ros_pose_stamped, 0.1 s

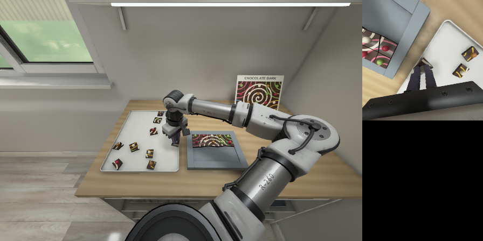R 628 -39 68, 0 0 -100, -60 80 0, 13. Base. Head -8 42. Camera 253 -12 535, 74 -10 -67, -14 -99 0
pose: {position: {x: 0.6283, y: -0.0395, z: 0.0681}, orientation: {x: 0.317, y: -0.948, z: -0.001, w: 0.001}}
gripper: {position: 0.0131}
base: {forward: 0.0000, left: 0.0000, turn_left: 0.000}
head: {pan: -0.142, tilt: 0.733}

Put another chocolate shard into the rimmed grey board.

pose: {position: {x: 0.6211, y: -0.0546, z: 0.0761}, orientation: {x: 0.450, y: -0.893, z: -0.001, w: 0.001}}
gripper: {position: 0.0090}
base: {forward: -0.0002, left: 0.0000, turn_left: 0.000}
